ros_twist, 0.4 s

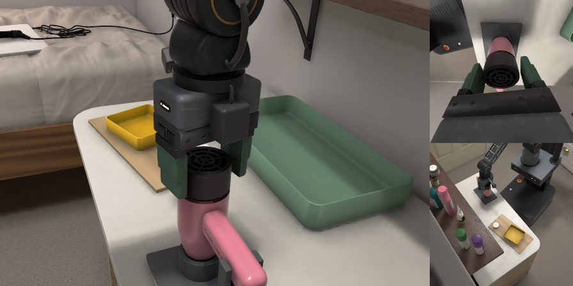R 529 -56 158, 0 0 -100, 100 -6 0, 68. Camera 291 -350 403, 57 66 -49, 78 -63 5

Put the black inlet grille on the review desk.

twist: {linear: {x: 0.000, y: 0.000, z: 0.000}, angular: {x: 0.01, y: -0.01, z: -0.18}}
gripper: {position: 0.051}
